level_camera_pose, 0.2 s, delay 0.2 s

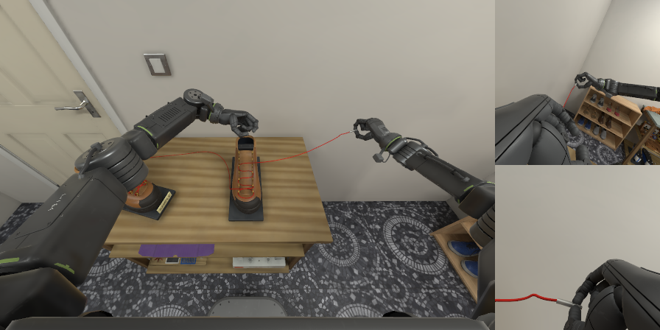R 408 451 551, -33 66 68, -19 -75 64, 0, tips 15 31 90, 16 43 92, 6 37 54, -8 35 49, -18 34 44. L 12 379 438, 56 43 -71, -79 0 -62, 6, tips 15 -26 91, 15 -53 92, 5 -36 62, -8 -34 55, -18 -33 50. Base. Head 0 50. Camera 714, 0 77 64, 100 0 0
R602613388467566568481425564000t500500500i500500500m500500500r500500500l500500500 L503595360556543429421500438006t500500500i500500500m500500500r500500500l500500500 B500500500 E500500

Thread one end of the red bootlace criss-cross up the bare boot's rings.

R585611385473575560472434570000t501504498i501496498 Ll501500500
